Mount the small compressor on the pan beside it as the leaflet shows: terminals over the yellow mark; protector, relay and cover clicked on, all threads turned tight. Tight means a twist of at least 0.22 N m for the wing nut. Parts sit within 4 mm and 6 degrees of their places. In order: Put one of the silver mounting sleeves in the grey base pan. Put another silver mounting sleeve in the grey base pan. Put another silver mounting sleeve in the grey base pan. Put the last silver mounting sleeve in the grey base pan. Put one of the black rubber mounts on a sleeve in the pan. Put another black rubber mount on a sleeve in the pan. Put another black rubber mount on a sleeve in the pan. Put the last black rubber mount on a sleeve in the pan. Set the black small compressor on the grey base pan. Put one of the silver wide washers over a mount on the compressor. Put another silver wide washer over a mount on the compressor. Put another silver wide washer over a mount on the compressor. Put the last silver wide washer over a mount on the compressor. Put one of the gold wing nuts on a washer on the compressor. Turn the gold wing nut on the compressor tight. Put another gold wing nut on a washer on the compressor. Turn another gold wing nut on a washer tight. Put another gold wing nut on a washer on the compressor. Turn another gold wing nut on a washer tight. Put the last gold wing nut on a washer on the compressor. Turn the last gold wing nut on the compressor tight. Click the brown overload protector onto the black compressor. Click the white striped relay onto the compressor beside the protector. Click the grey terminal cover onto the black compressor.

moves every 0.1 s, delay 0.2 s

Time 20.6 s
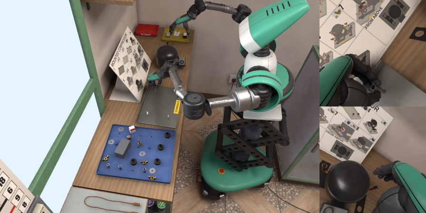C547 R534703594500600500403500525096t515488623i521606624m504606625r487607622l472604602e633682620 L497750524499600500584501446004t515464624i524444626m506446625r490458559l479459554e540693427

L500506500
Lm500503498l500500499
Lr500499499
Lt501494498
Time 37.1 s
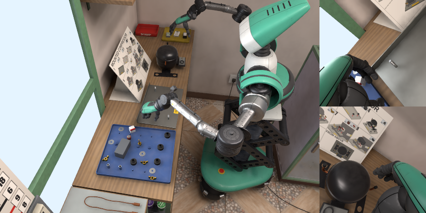C547 R534703594500600500403500525096t515488623i521606624m504606625r487607622l472604602e633682620 L491744453501600498590498456036t515479625i523428626m507427625r490459566l479461559e570692380

L473499450500495501500
L474500450500496501500
L474500450500496501500e499496500
L474500450500495501500
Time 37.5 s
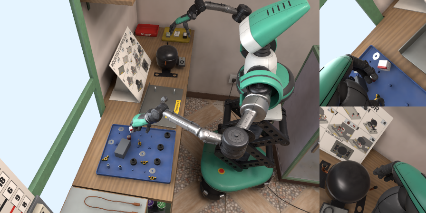C547 R534703594500600500403500525096t515488623i521606624m504606625r487607622l472604602e633682620 L480744433501600499592498462036t515479625i523428626m507427625r490459566l479461559e573691378

L473501450500495501500
L473505451500495500500
L473507451500495500500
L476509454500496501500
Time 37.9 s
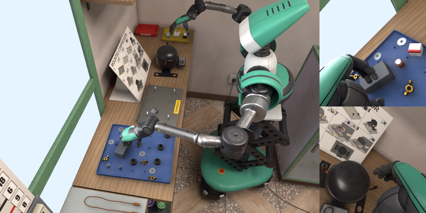C547 R535703594500600500403500525096t515488623i521606624m504606625r487607622l472604602e633682620 L471744416501600500594499467036t515479625i523428626m507427625r490459566l479461559e572691379

L479510460500496501500
L486508472
L493504487
hold
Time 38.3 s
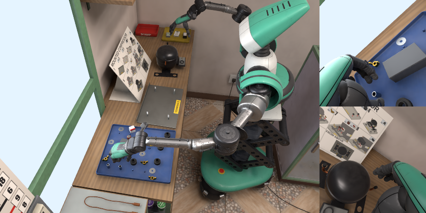C547 R534703594500600500403500525096t515488623i521606624m504606625r487607622l472604602e633682620 L459748395501600501596500473036t515479625i523428626m507427625r490459566l479461559e566693384

hold
hold
L500506499499499501500t500496500i500504500m500503500
L500512499t500494500i500506500m500505500
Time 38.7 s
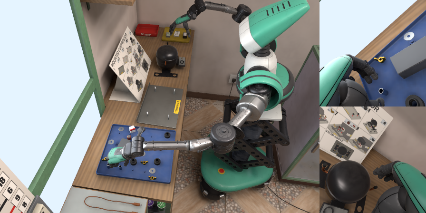C547 R534703594500600500403500525096t515488623i521606624m504606625r487607622l472604602e633682620 L457749392500600501596500473036t515479625i523428626m507427625r490459566l479461559e564694385

L500516499i500506500
L500515500t499495500i500506500m500505500
L500513500t499495500i500506500m500505500
L500509500499500500500t500495500i500506500m500505500
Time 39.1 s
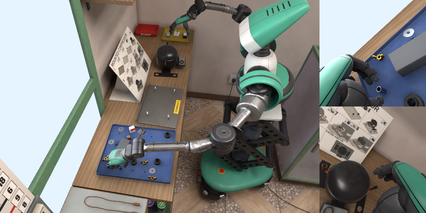C547 R535703594500600500403500525096t515488623i521606624m504606625r487607622l472604602e633682620 L457753392500600500597500474027t516474625i523433626m507431625r490459566l479461559e564695385

L500504500t500495500i500506500m500505500
Lt500495500i500506500m500505500
L501500500t500495500i500507500m500505500
Lt500494500i500507500m500505500
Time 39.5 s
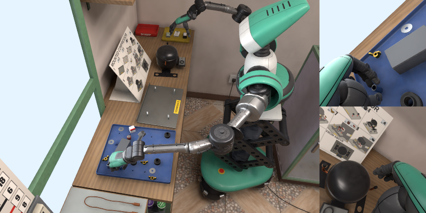C547 R534703594500600500403500525096t515488623i521606624m504606625r487607622l472604602e633682620 L457757392500600499597500474015t515468625i524440626m507437625r490459566l479461559e563696386

Lt500494499i500504499m500505500
Lt500499499i500501499m500505500
Lt501494498i499505498m499502499
Lt501490497i498508498m499503498r500500497l500500498
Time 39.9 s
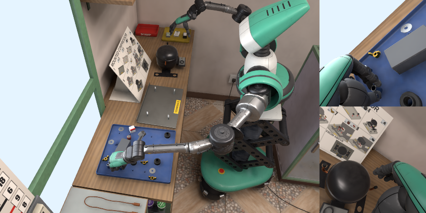C547 R535703594500600500403500525096t515488623i521606624m504606625r487607622l472604602e633682620 L457757392500600499597500474006t515464625i524445627m507442626r490459566l479461559e564696386

Lt501492498i499507498m499501498
Lm500502498r500500497l501500497
Li499505498r500500497
L500498500i499503499m500504498l501499498
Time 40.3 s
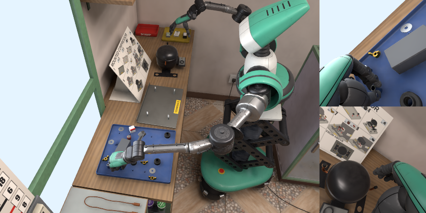C547 R534703594500600500403500525096t515488623i521606624m504606625r487607622l472604602e633682620 L457757392500600499597500474004t515463625i524446626m506443626r490459564l478461558e564696386

L500496500
L501489503r500499498l500499498
L504480510t501493498
L508472522r500499498
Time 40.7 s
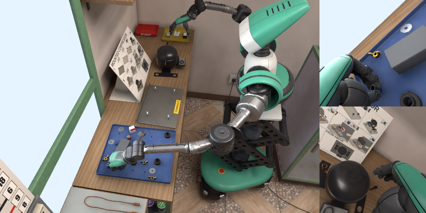C547 R534703594500600500403500525096t515488623i521606624m504606625r487607622l472604602e633682620 L457757392500600499597500474003t515463625i525447626m506442625r490459561l479460555e564696386

L512470534
L515471542501499500500t501492498
L516473545i498504499r500499499l500499499e508489493
L517477547
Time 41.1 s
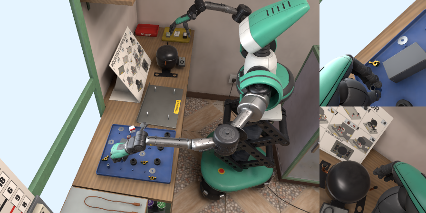C547 R534703594500600500403500525096t515488623i521606624m504606625r487607622l472604602e633682620 L460747399499600499597500475003t515463624i525447626m506442625r490459559l479460554e567693382

L518482550m500505498r500499498
L519489551500499499500i499505498
L519494551
L519498552
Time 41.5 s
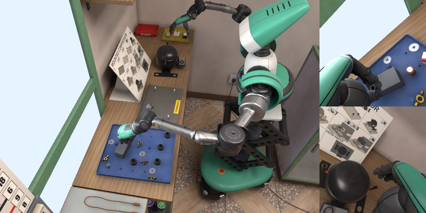C547 R535703594500600500403500525096t515488623i521606624m504606625r487607622l472604602e633682620 L466739415499600499597501476003t515462625i524447626m506442625r490458558l478459553e570690380

L519500552
L519501553e489499509
L519503552500499500500e486498512
L519504552
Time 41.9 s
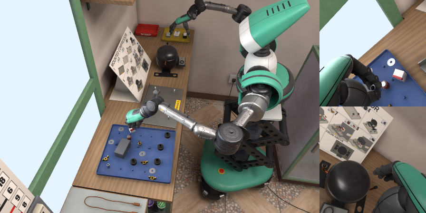C547 R534703594500600500403500525096t515488623i521606624m504606625r487607622l472604602e633682620 L475737438499600499597500477002t514462625i524448626m506442625r490457557l478459553e567690382

L519506552
L517508546500500499500
L513511537
L509511524
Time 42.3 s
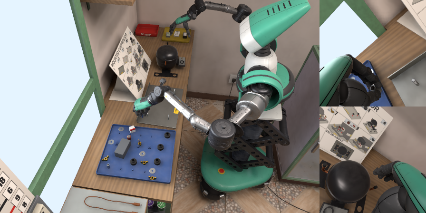C547 R535703594500600500403500525096t515488623i521606624m504606625r487607622l472604602e633682620 L482738459499600498598501478002t514462625i524448626m506442625r490457557l478459553e561690388

L505506511
hold
hold
hold
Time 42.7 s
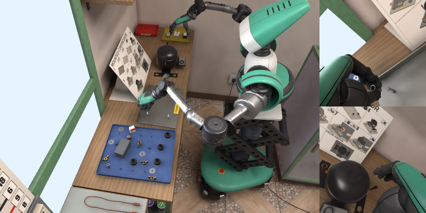C547 R534703594500600500403500525096t515488623i521606624m504606625r487607622l472604602e633682620 L486742470500600498598500478002t514462625i524448626m506442625r490457557l478459553e557692392

L503504507501499501500
L505508512502499502500
L505508511502500502500
L501505504
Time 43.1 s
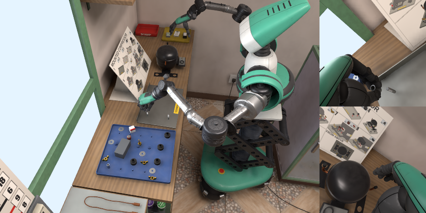C547 R534703594500600500403500525096t515488623i521606624m504606625r487607622l472604602e633682620 L487742470499600499598500479002t514462625i524448626m506442625r490457557l478459553e557692392

L499504499
L499503498
L500502499
L502501500
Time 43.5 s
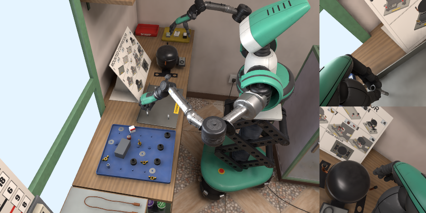C547 R535703594500600500403500525096t515488623i521606624m504606625r487607622l472604602e633682620 L487745473498600501598503479002t514462625i524448626m506442625r490457557l478459553e556694393

L501500501
L500500501
L498501500
Le500497499
